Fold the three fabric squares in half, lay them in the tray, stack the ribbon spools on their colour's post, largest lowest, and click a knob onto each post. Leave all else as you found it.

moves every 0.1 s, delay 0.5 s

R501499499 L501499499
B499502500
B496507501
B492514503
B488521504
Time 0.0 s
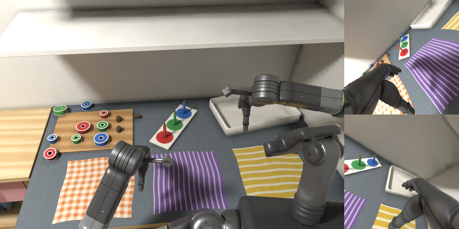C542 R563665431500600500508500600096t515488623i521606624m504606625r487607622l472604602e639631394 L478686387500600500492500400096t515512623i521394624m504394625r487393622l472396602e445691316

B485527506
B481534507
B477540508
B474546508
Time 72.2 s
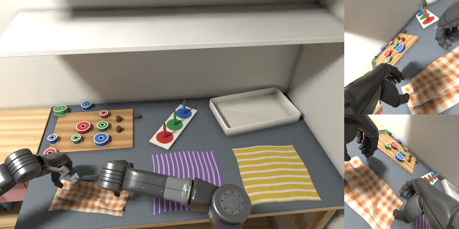C542 R456702385500600500491500600048t515515624i521579625m504578625r488579621l472581609e536661340 L410701392500600500482500402035t515478624i521427625m504428625r488427622l473425609e346670319

R501506499 L500509499
hold
hold
R500499499
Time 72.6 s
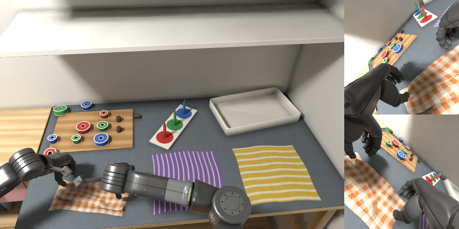C542 R456707385500600500490500600049t515515624i521579625m504578625r488579621l472581609e536664340 L410706395500600500479500402035t515478625i521428625m504428625r488427622l473425609e346673319

hold
hold
hold
L500499499
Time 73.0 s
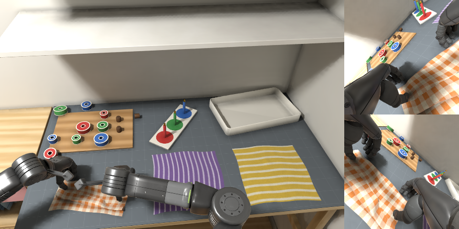C542 R456710385500600500490500600049t515515624i521579625m504578625r488579621l472581609e536665340 L410710395500600500479500402036t515479624i521428625m504427625r488427622l473425609e346674319

R500500499 L500500499
R500501499 L500501499
R500503499 L500502499
R501503499 L500502499
R501503499 L500503499
Rt500501500
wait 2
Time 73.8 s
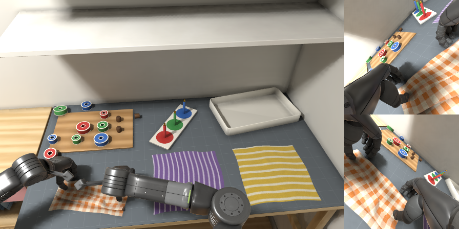C542 R456710385500600500490500600049t515515624i521579625m504578625r488579621l472581609e536665340 L410710395500600500479500402036t515479624i521428625m504427625r488427622l473425609e346675319

Rt500500501
hold
hold
R500504499t500501500i500499500l500499500 Lr500501500
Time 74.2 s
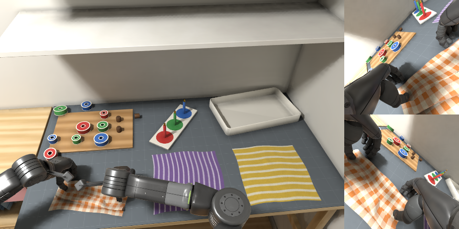C542 R456710385499600500490500600048t515515624i521579625m504578625r488579621l472581609e536665340 L410710395500600500479500402036t515478624i521428625m504427625r488427622l473425609e346675319

R500503499t500505500i500495500m500495500r500495500l500495500 Lt500496500i500504500m500505500r500506500l500505500
Rl500495500
R501502499i500495500m500495500r500496500l500495500 Lt500496500i500504500m500505500r500506500l500505500
Rt501505500i500495500m500495500r500496500l500495500 Lt500496500i500504500m500505500r500506500l500505500
R501502500t501506500i500495500m500495500r500496500l500495500 L500502500t500495500i500504500m500505500r500506500l500505500
Ri500495500m500495500r500496500l500495500 Li500504500m500505500r500506500l500505500
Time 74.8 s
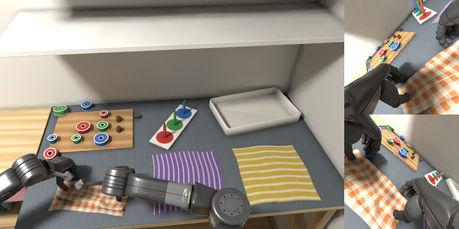C542 R456710385499600499490501600047t514515625i521577625m504577625r488578621l472579609e536665340 L410710395500600500479500402034t515478624i521429625m504429625r488429622l473426609e346675319

Rt501503500i500494500m500495500r500496500l500495500 Lt500494500i500504500m500505500r500506500l500505500
Rt500502499i500494500m500495500r500496500l500495500 L500502500t500499500i500504500m500505500r500506500l500505500
R501502500i500494500m500495500r500496500l500495500 Li500504500m500505500r500506499l500505500
Ri500494500m500495500r500496500l501495500 Li500504500m500505500r500506499l500505500
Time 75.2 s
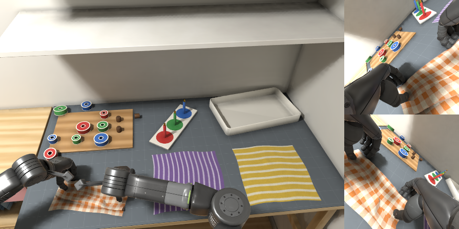C542 R456710385500600499490501600039t514516625i521570626m504570625r488572621l472572609e536665340 L410710395500600500479500402027t515477625i521435625m504436625r488437622l472433609e346675319

Ri500494500m500495500r500496500l501495500 L500501499i500505500m500505500r500506500l500505500
Ri500493500m500495500r500496500l500495500 Li500505500m500505500l500506500
Ri500492499m500495500r500496500l500495500 L500502499i500505500m500505500r500505500l500506500
Ri500491499m500495500r500496500l500495500 Li500505500m500506500l501506500
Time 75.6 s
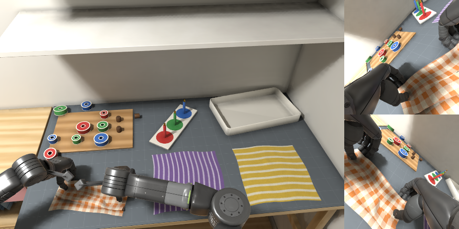C542 R456710385500600499490501600033t515516624i521564626m504564625r488567621l472566609e536665340 L410710395500600500479500402021t515477625i521440625m504442625r488445622l472440609e346675319

R500503498i500491499m500494500r500496500l500495500 Li500506500m500506500
Ri500493499m500494500r500496500l500495500 Li500506499
Ri500492498m500494500r500496500l500495500 Lt501492499i500503499m500501499
Rm500494499r500496500l500495500 Lt501486498i499504498m500502498
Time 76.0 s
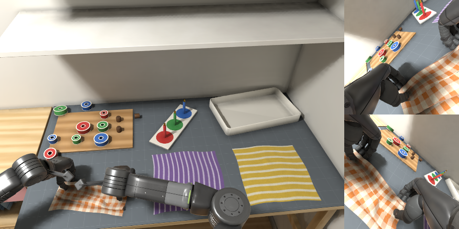C542 R456710386499600500490500600026t515518624i521559627m504558626r488562621l472560609e536665340 L410710395500600500479500402016t515477625i521445626m504448626r487451622l472447610e346675319

R501503498t501510500i500496499m500498499r500491500l500496500 Lt502481496i499505498m500504498
Rt501516498i499494498m500498498r500492500 Lt502481496i499506498m500504498
Rt502520497i499492497m500497498r500494500 L500502500
Rt502518496m500495498 L500503500t501487496i500507497m501504498
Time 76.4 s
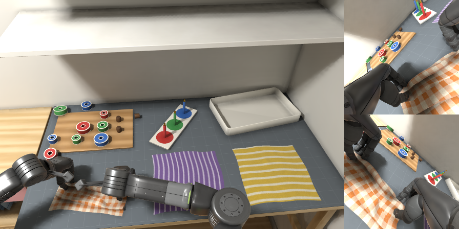C542 R456710386499600500490500600017t514518624i521549625m504551626r488557621l472553609e536665340 L410710395500600500479500402010t515477625i521451625m504453626r487453622l473451609e346675319

Rt502515497 Lt501487496
hold
Rt502514497
Rt502515496
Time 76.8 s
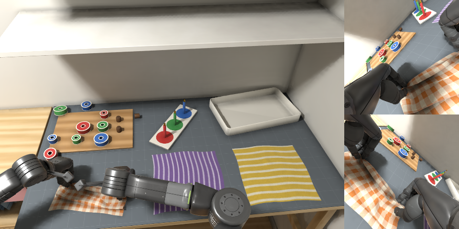C542 R456710385500600500490500600004t515527624i520543623m504547624r488548622l472549609e536665340 L410710395500600500479500402000t515466624i520452625m504454625r487453622l473451609e346675319

hold
hold
hold
hold
L501502499
hold
hold
hold
hold
R501502500 L500503499
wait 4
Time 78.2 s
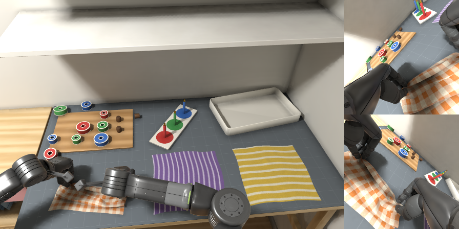C542 R456710385500600500490500600000t514529624i521543623m504544623r488547622l472549609e536665340 L410710395500600501479500402000t516466624i522452625m504454625r487453622l473451609e346675319

hold
hold
R501503500
L501502499
hold
L501503500
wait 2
R501502500 L500502499
R500500500 L501500499
R500497500 L501497499
R500492500 L501492499
R500488499 L501486499
R500485498 L501483496
R500484497501499500500 L501483494500499500500
R501485497 L501486492
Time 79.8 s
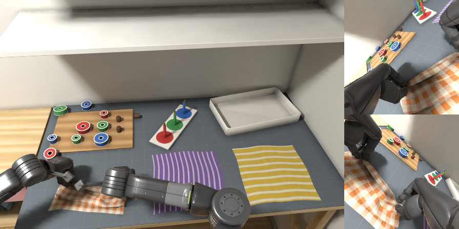C542 R456710385500600499490501600000t515529624i521544623m504544623r488547622l472549609e536665340 L410710395500600500479500402000t516466624i522452625m504454625r487453622l473451609e346675319

R502486496500498499500 L501487491
R502487495500498499500 L500488489500498500500
R502486495500497500500 L500488488
R502487494500497500500 L501488488500498500500
